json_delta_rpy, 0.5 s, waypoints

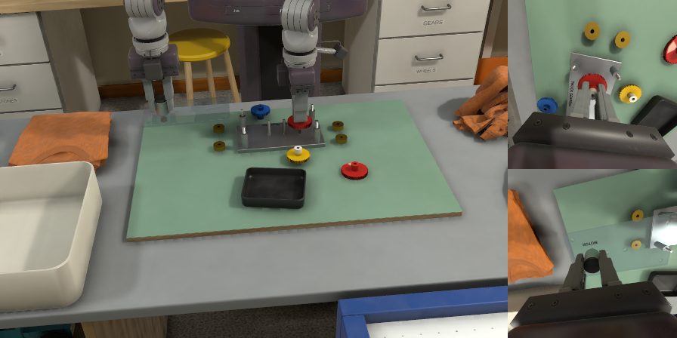R 419 -244 882, 0 1 -100, -11 99 1, 27. L 389 48 832, 0 0 -100, 99 12 0, 15. Base. Camera 1485 22 1493, -80 -6 -59, -4 100 -5

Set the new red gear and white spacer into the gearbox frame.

{"right": {"position": {"x": 0.1, "y": 0.0, "z": 0.4}, "grip": 0.19}, "left": {"position": {"x": -0.1, "y": 0.0, "z": -12.5}, "grip": 0.08}, "base": {"forward": -0.1, "left": 0.1, "turn_left": 0.0}}
